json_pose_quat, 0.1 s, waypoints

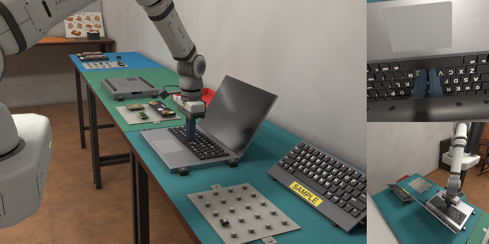R 557 382 836, 0 -1 -100, -14 99 -1, 5. Base. Camera 275 -680 1256, 22 92 -32, 97 -23 1
{"arm": {"position": [0.557, 0.382, 0.836], "rotation": [0.001, 0.071, -0.997, 0.003], "gripper": 0.005}, "base": [0.000, 0.000, 0.000]}

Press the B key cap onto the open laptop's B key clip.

{"arm": {"position": [0.554, 0.355, 0.852], "rotation": [0.002, 0.069, -0.998, 0.003], "gripper": 0.026}, "base": [0.001, 0.000, 0.000]}
